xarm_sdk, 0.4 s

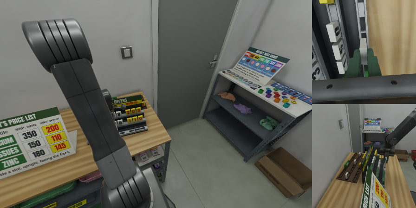R 467 8 117, 0 0 -100, -99 13 0, 11. Base. Camera -92 -34 733, 68 -31 -66, -41 -91 0
arm.set_servo_cartesian([466.9, 8.4, 117.4, 179.8, -0.1, -97.5])
arm.set_gripper_position(83)
base.move(0.0, 0.0, 0.0)

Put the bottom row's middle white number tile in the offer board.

arm.set_servo_cartesian([465.7, 8.9, 82.9, 179.9, 0.0, -97.5])
arm.set_gripper_position(0)
